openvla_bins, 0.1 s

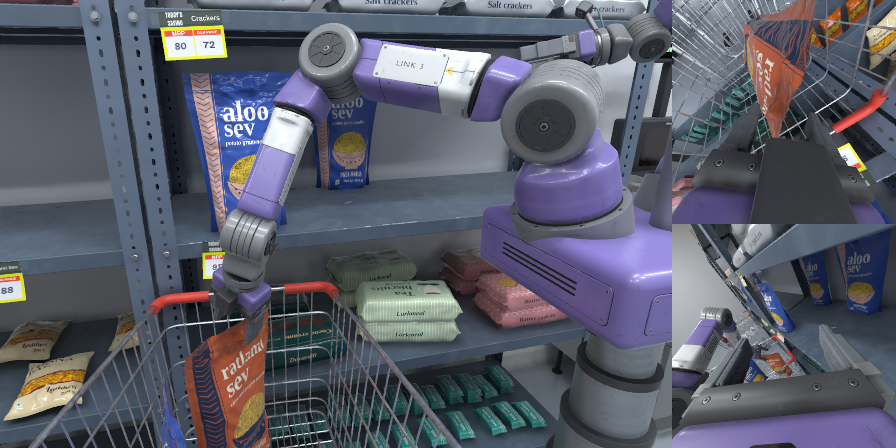R 379 -329 892, -96 13 24, 23 -3 97, 94. L -186 185 813, -23 75 62, -81 -50 31, 67. Camera 1242, -1 -95 -32

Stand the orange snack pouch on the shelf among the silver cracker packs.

128 128 128 128 128 128 255 126 132 129 128 129 127 78
